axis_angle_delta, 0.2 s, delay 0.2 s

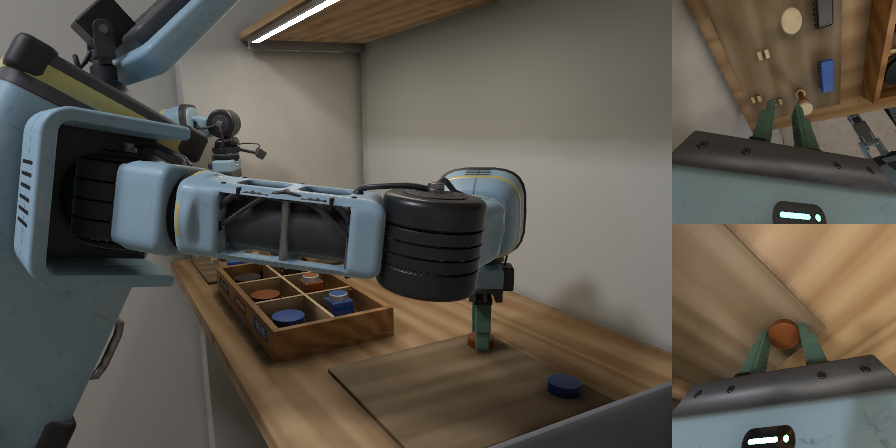R 547 -374 24, 0 0 -100, 73 68 0, 40. L 491 353 154, 0 0 -100, -64 -77 0, 24. Base. Camera -85 -843 358, 59 78 -19, 79 -61 -4

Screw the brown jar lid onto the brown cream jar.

right position: -0.1 0.5 1.5; rotation: 0.00 0.00 1.00 1.0; gripper: 3.5
base: 0.0 0.0 0.0
